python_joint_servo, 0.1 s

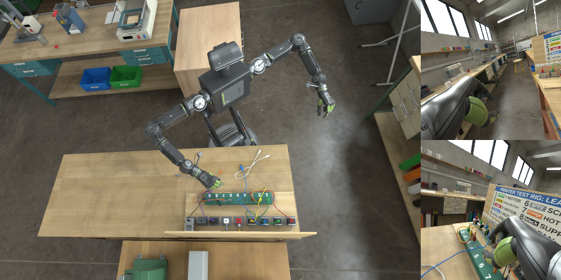R joints 36 91 -49 106 142 -17 -32, 490 -361 208, 33 51 -80, 90 10 43, 15, tips 15 26 124, 15 68 125, 6 43 74, -10 40 66, -21 39 59. L joints 52 94 -63 109 123 -11 -11, 497 380 232, 43 -45 -79, -88 0 -47, 13, tips 15 -27 124, 15 -67 125, 6 -44 74, -10 -40 66, -21 -39 60. Torso joints 469. Base. Camera 863 -439 1492, -44 12 -89, 52 84 -15
right.servo_j([0.623, 1.595, -0.851, 1.842, 2.483, -0.298, -0.561])
right.gripper.move(0.015)
right.move_thumb(0.015, 0.026, 0.124)
right.move_index(0.015, 0.068, 0.125)
right.move_middle(0.006, 0.043, 0.074)
right.move_ring(-0.010, 0.040, 0.066)
right.move_little(-0.021, 0.039, 0.059)
left.servo_j([0.915, 1.639, -1.101, 1.897, 2.148, -0.197, -0.198])
left.gripper.move(0.013)
left.move_thumb(0.015, -0.027, 0.124)
left.move_index(0.015, -0.067, 0.125)
left.move_middle(0.006, -0.044, 0.074)
left.move_ring(-0.010, -0.040, 0.066)
left.move_little(-0.021, -0.039, 0.060)
torso.move(0.469)
base.move(0.000, 0.000, 0.000)

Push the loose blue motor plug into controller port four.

right.servo_j([0.644, 1.505, -0.833, 1.771, 2.456, -0.486, -0.579])
right.gripper.move(0.014)
right.move_thumb(0.015, 0.025, 0.124)
right.move_index(0.015, 0.069, 0.125)
right.move_middle(0.006, 0.044, 0.074)
right.move_ring(-0.011, 0.040, 0.066)
right.move_little(-0.021, 0.039, 0.060)
left.move_index(0.014, -0.067, 0.125)
left.move_middle(0.006, -0.044, 0.073)
